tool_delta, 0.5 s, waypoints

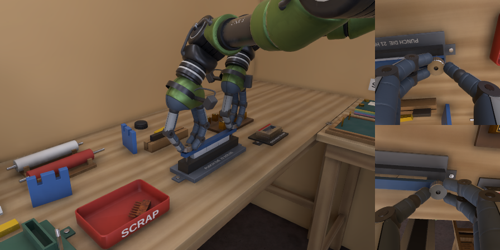R 122 287 736, 1 100 1, 53 -1 85, 16, tips 0 -18 144, 12 16 145, -12 15 146. L -2 286 598, 2 100 0, -80 1 -61, 16, tips 0 17 145, 12 -15 146, -12 -17 146. Base. Camera 368, 0 37 93, 100 0 0

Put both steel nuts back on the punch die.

R502500500502500630485t500510497i500493498m500495498 L496500500498499642485t500489496i500508497m500509497 B500500500
